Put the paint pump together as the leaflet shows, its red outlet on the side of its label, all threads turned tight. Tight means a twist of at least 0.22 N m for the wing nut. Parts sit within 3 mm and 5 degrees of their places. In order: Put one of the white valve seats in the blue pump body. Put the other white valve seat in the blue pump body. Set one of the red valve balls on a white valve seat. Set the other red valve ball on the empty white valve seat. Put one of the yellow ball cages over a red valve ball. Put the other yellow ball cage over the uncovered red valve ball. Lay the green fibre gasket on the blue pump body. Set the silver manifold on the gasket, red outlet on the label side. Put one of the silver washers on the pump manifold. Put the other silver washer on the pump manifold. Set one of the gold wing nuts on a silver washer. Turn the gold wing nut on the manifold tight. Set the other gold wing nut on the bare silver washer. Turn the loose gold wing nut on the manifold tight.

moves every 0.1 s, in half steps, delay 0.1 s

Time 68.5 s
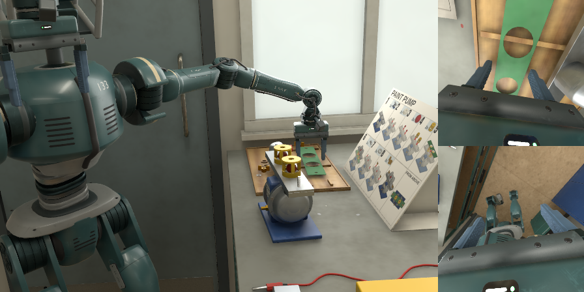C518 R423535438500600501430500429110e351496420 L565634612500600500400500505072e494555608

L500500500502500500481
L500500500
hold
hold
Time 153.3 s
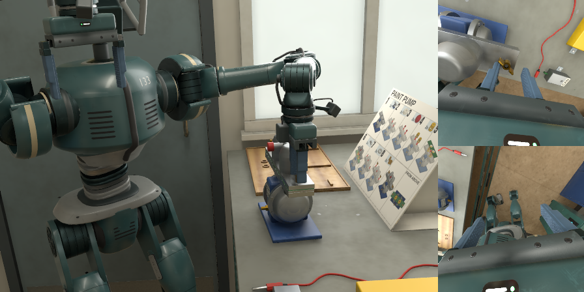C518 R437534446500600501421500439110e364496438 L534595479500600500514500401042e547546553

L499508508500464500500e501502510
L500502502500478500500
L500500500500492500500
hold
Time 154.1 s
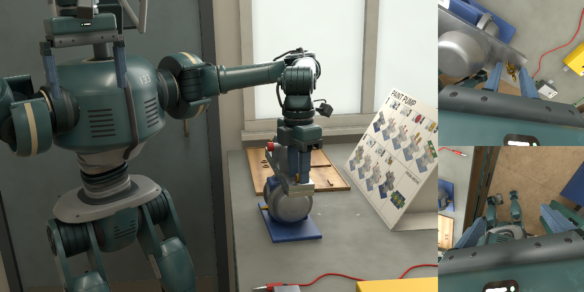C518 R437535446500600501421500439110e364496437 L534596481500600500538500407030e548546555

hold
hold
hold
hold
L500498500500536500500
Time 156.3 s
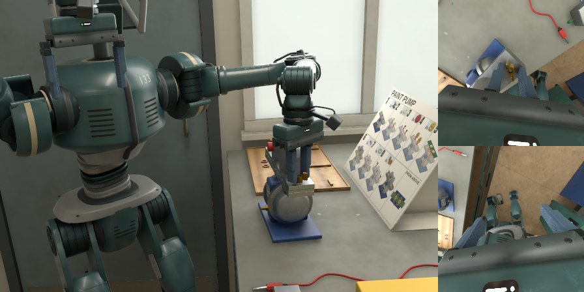C518 R437535446500600501421500439110e364496438 L534596481500600500420500441030e548547554

L502490500500500500500
L500468500
L498442500
L498424500
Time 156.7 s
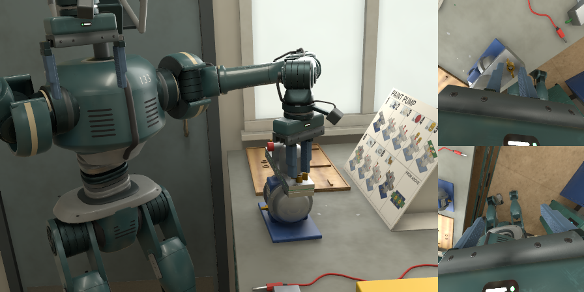C518 R437535446500600501421500439110e364496437 L534592481500600500420500441030e548546554

L490418497500500500530
L477420492e490458481
L458426486e489460473
L442436480e486460461
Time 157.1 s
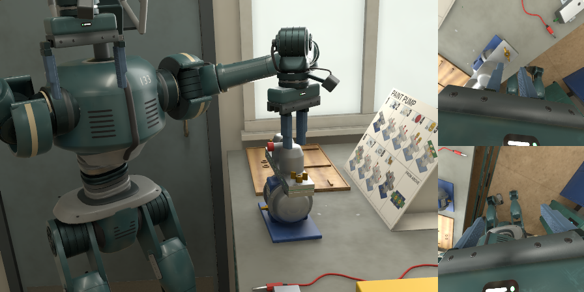C518 R437535446500600501421500439110e364496438 L530574479500600500420500441030e546539551

L429448475e480446458
L423462474e478450456
L427470475
L439478478
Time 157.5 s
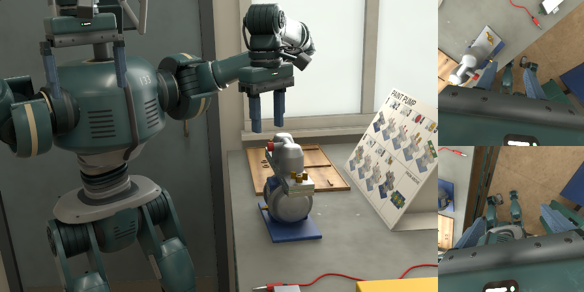C518 R437534446500600501421500439110e364496438 L515564474500600500420500441056e543529543

L460486486
hold
hold
L500500500
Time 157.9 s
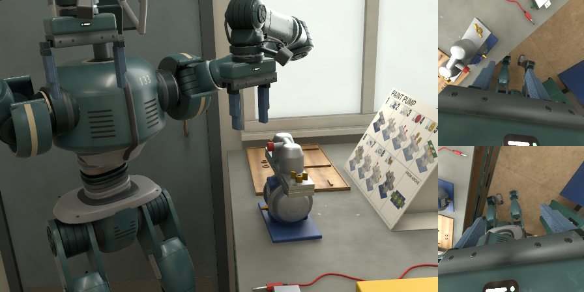C518 R437535446500600501421500439110e364496438 L508561472500600500420500441060e540526537

hold
hold
hold
hold
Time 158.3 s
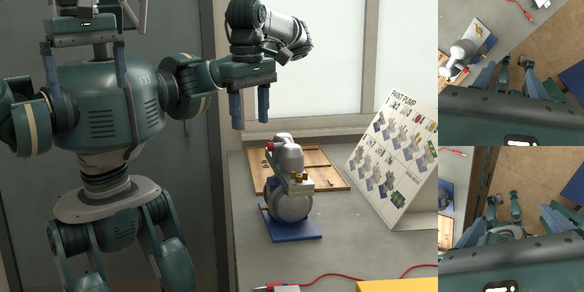C518 R437535446500600501421500439110e364496438 L508561472500600500420500441060e540526537

hold
hold
hold
hold
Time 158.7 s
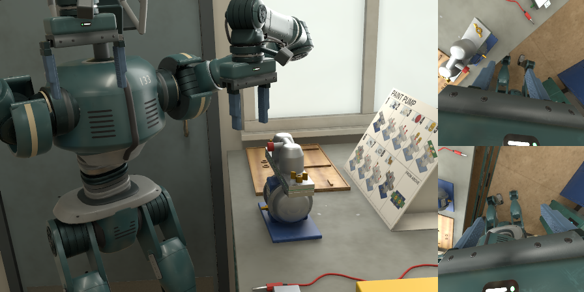C518 R437535446500600501421500439110e364496438 L508561472500600500420500441060e540526537

hold
hold
hold
hold
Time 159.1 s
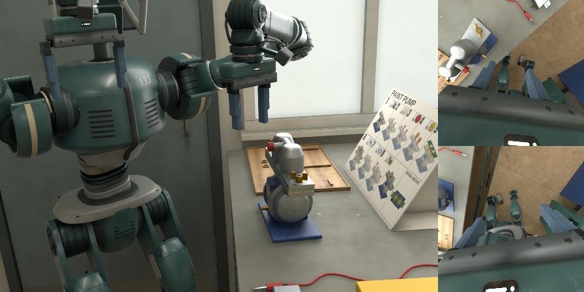C518 R437535446500600501421500439110e364496438 L508561472500600500420500441060e540526537

done
